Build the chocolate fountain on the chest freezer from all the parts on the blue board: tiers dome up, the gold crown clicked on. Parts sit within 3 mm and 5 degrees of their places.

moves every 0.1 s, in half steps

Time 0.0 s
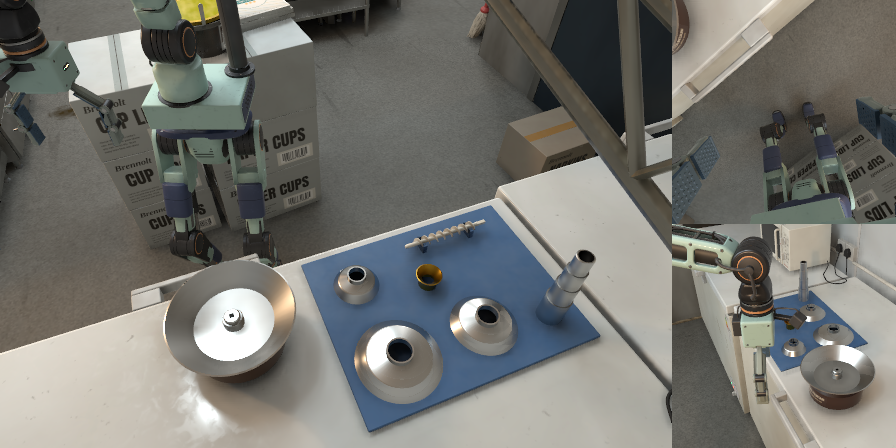C549 R378627419500600500400500503138e389546507

hold
B500501500
B500504501
B501508503
B501513505
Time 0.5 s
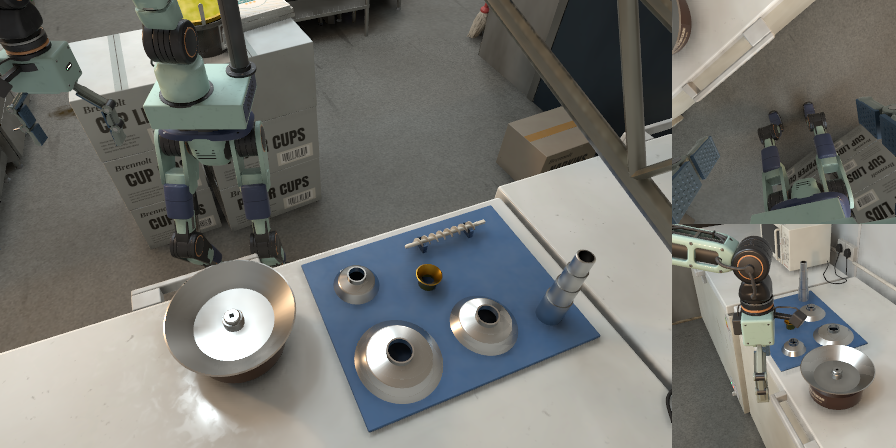C549 R380627419500600500400500503138e390546506

B502517506
B502520507
B502523509
B502527510
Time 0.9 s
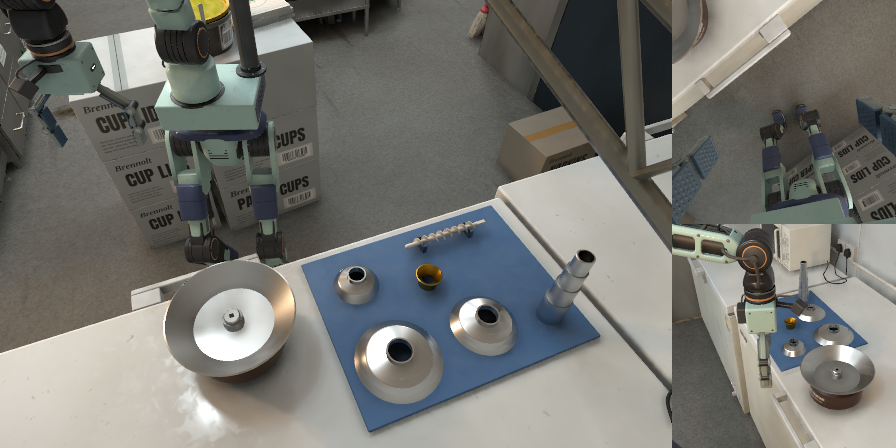C549 R391627418500600500400500501138e400546505

B503530511
B503532512
B503534512
B503537513
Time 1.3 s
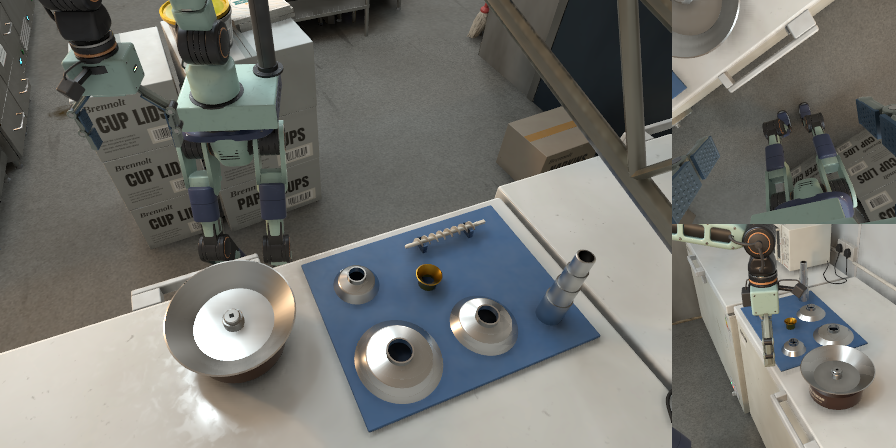C549 R409627416500600500400500497138e415546504

B503537513
B503538514
B503538514
B503538514
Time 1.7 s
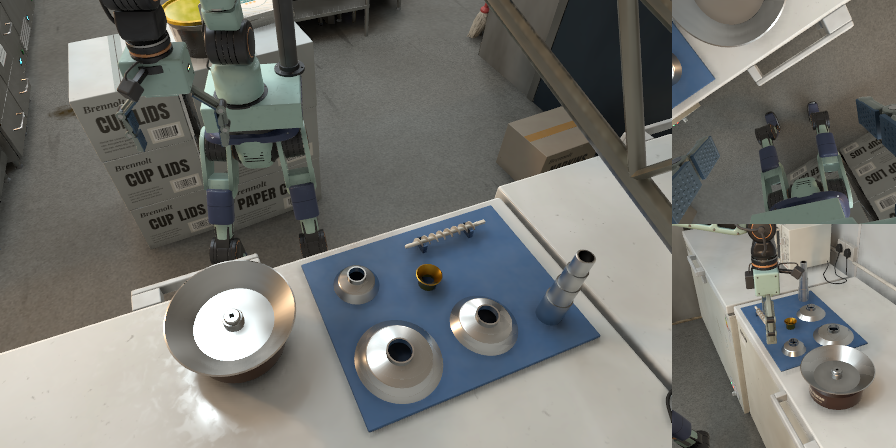C549 R431627415500600500400500493138e433546503

B503536513
B503536513
B503535513
B503532512
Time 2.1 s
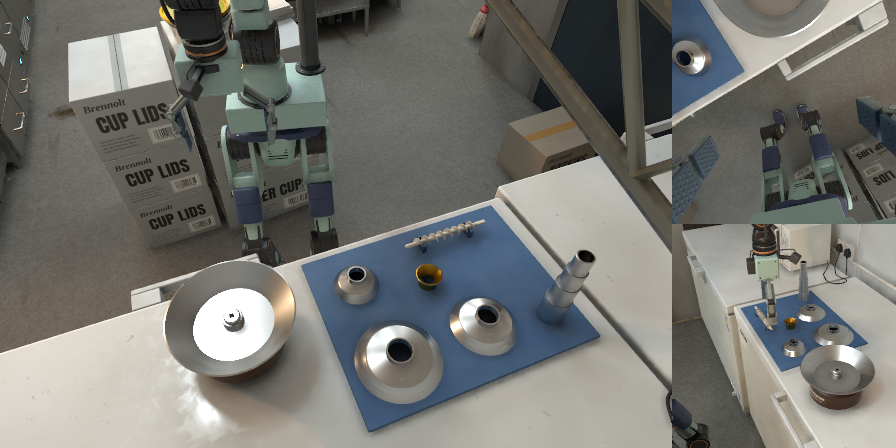C549 R452627415500600500401500489138e450546503

B503530511
B502527510
B502525509
B502521507
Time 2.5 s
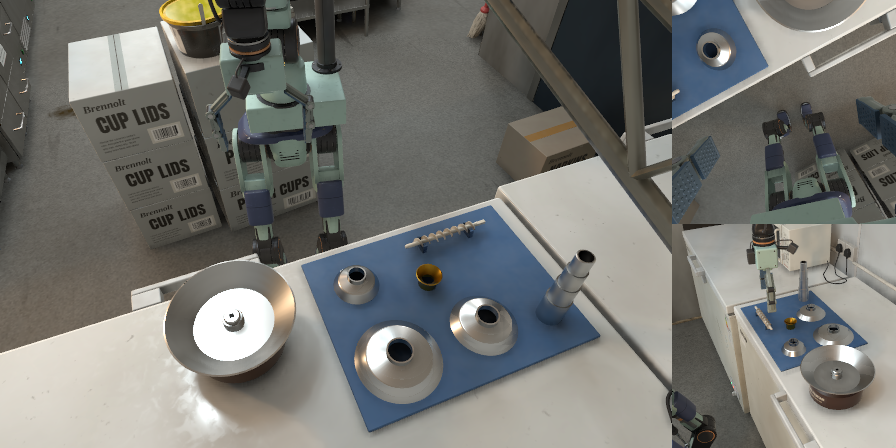C549 R468627416500600500401500486138e463546503

B502517506
B501513505
B501510504
B500505502
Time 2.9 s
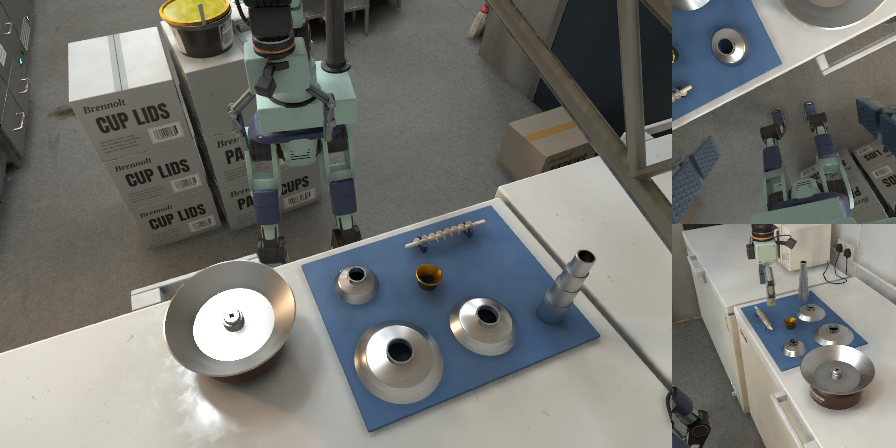C549 R476627416500600500401500484138e469546504

hold
hold
hold
hold
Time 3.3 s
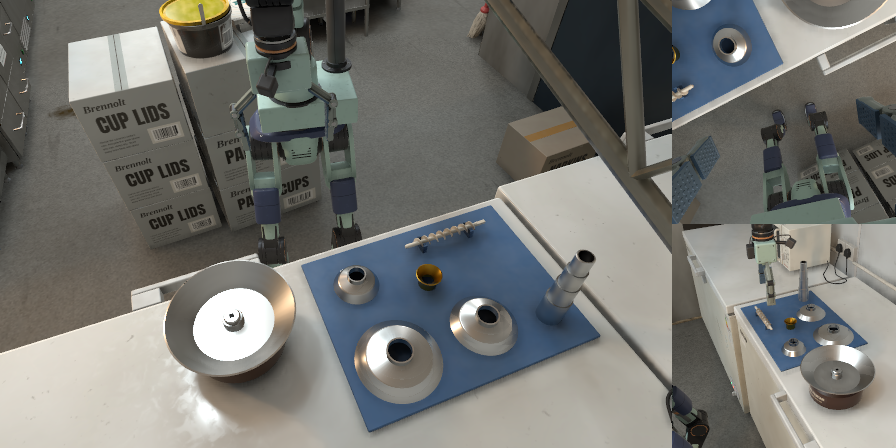C549 R476627416500600500401500484138e470546504

hold
hold
R500504500
R500514500e500514500
R500530500e500532500
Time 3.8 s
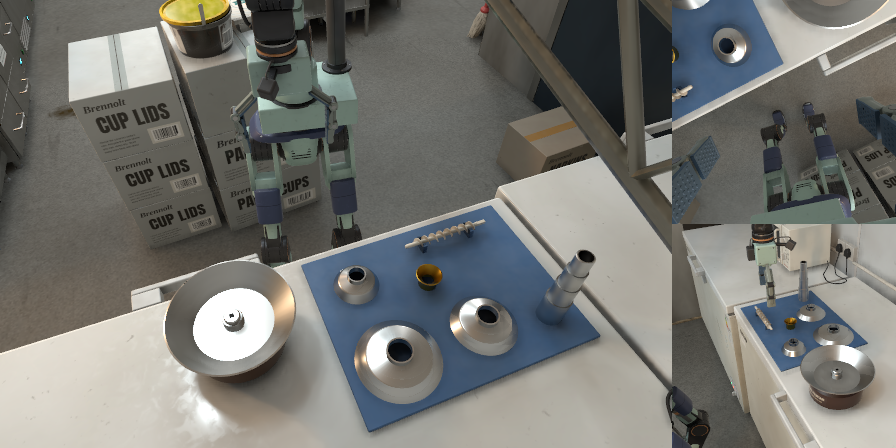C549 R476629416500600500401500484138e470547504

R500544500e500542500
R500552500e500544500
R500550500e500542500
R500544500e500540500
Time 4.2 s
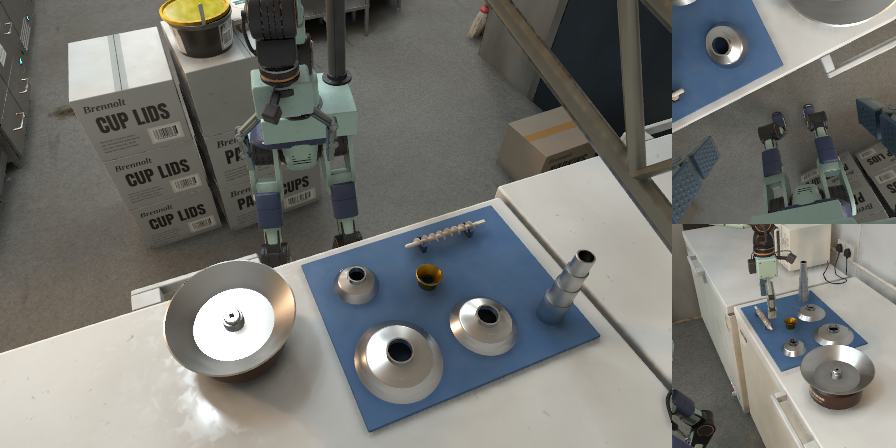C549 R476640416500600500401500484138e470557504

R500540500e500540500
R500538500e500540500
R500538500e500542500
R500530500e499542502
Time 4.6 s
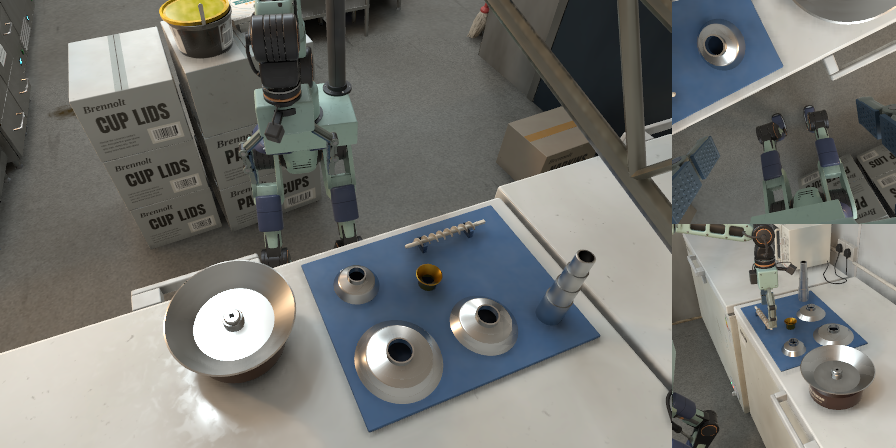C549 R476648416500600500401500484138e470566504

R500514500e501526503
hold
hold
hold
hold
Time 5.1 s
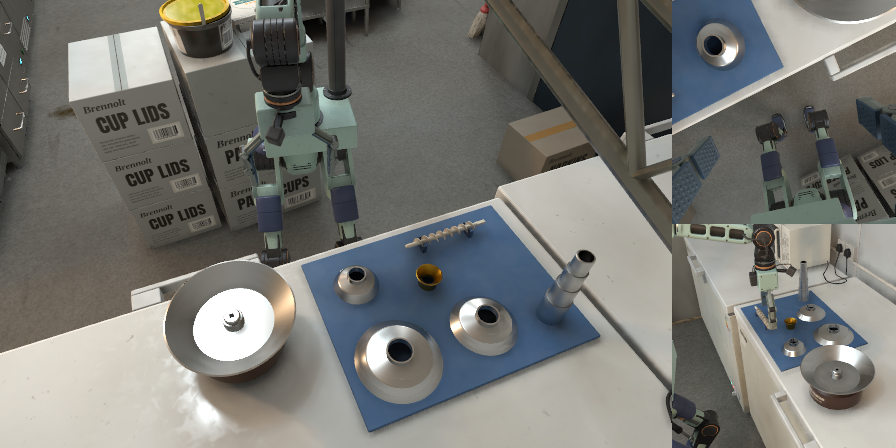C549 R476649416500600500401500484138e470569504

R517508502504508497496
R537516504510516494486
R562524504516526491500
R577530505520534488485
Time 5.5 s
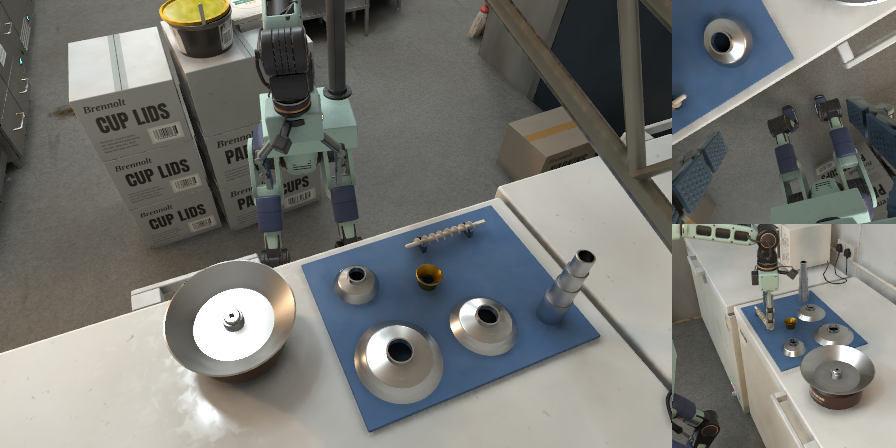C549 R483652417504600506400504496124e471570499

R587534507521538486500
R591536509523538487486
R592536507523538487500
R590536506522540485485
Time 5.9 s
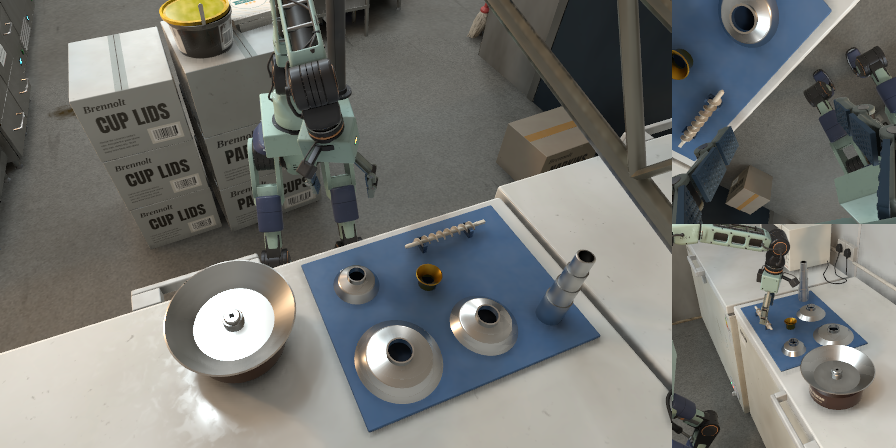C549 R503660419517596520404511526105e474574489

R590536506522540485500
R592536507522540485486
R594536508522540485500
R592536507522542485487
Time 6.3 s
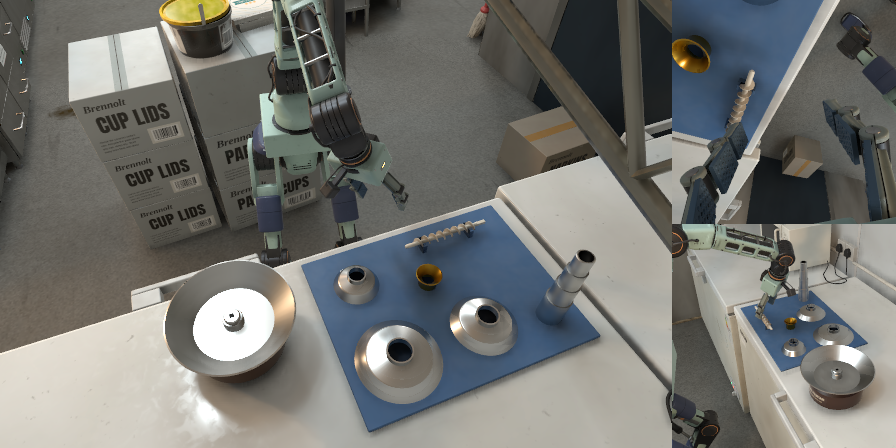C549 R523668420534590529418513556085e478579482

R588534505522540485500
R583532507522540485490
R576530507522542485500
R563526505520540484496
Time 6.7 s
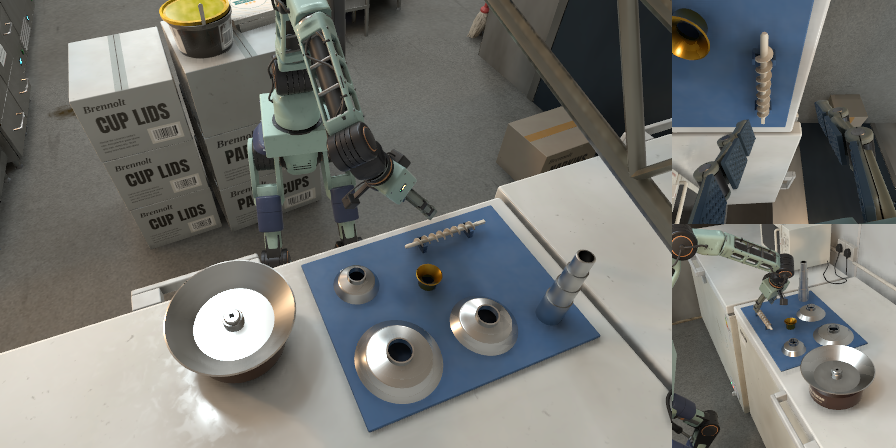C549 R542675422552580530440509580069e480582477

R551522503519536485500
R542520502517532489495
R547524505514526492500
R558530507508518493494
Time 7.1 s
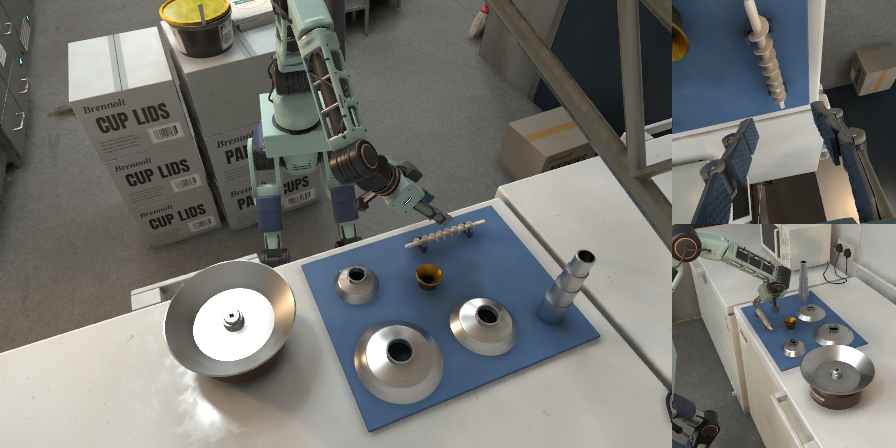C549 R553680423565571526462501592061e481584475

R570542509
R576552512
R561548513
R543538512
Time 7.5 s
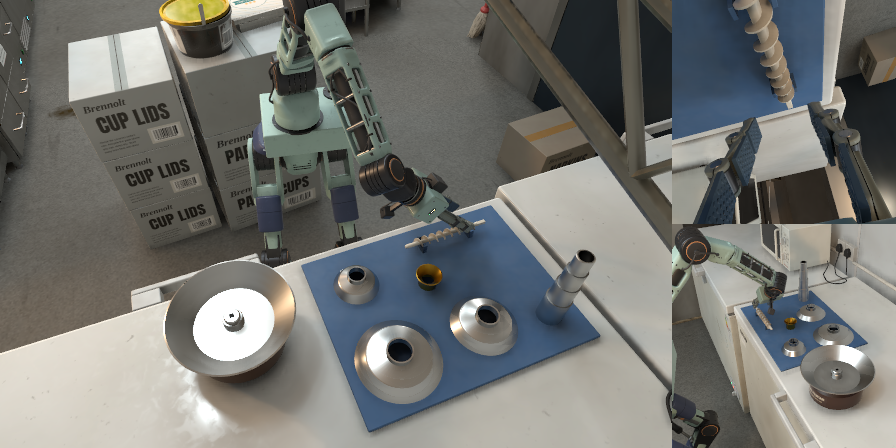C549 R568690426567569526465499594055e487589470

R519520506
hold
R500500500
hold
R500502500500500500492
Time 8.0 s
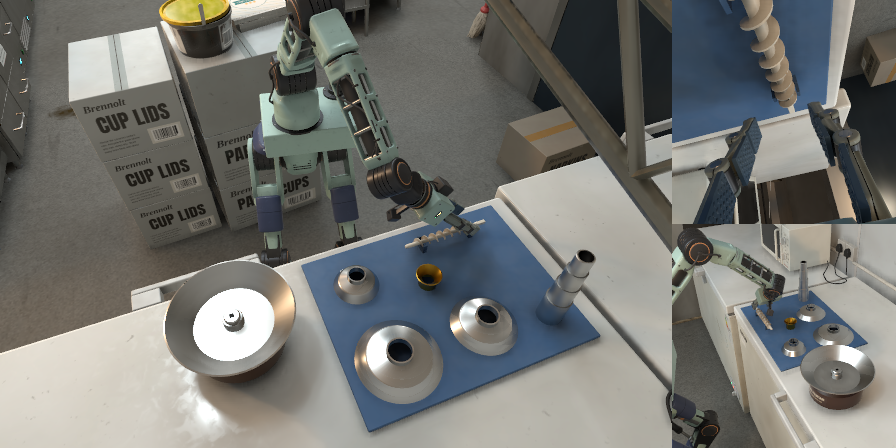C549 R570693426567570525465500594055e488590469

R489516503
R479532505501500498491
R483536502
R491534500
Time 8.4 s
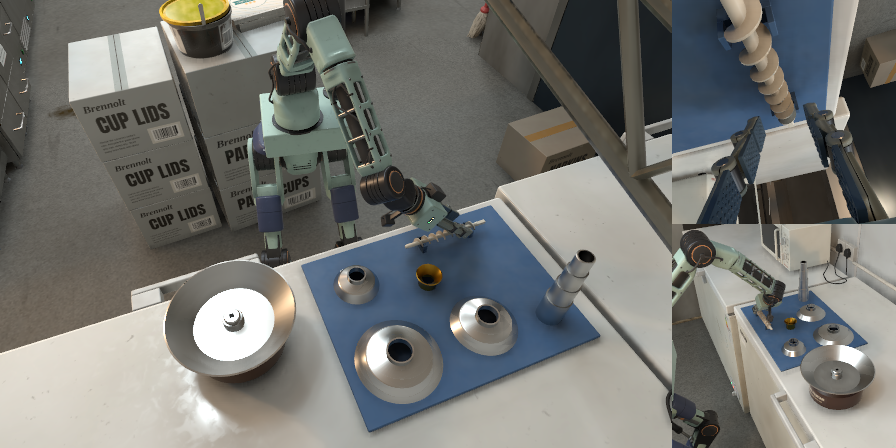C549 R567698427568569525465500594046e487591467

R496534503
R497530501
R498520499
hold
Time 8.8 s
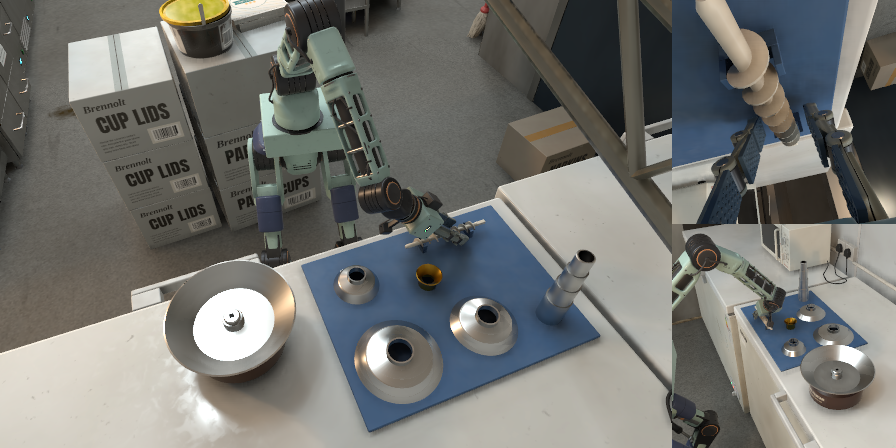C549 R567704427568569525465500594046e487594464

hold
R500498500
R500500500500500500460
R500500500500500500460
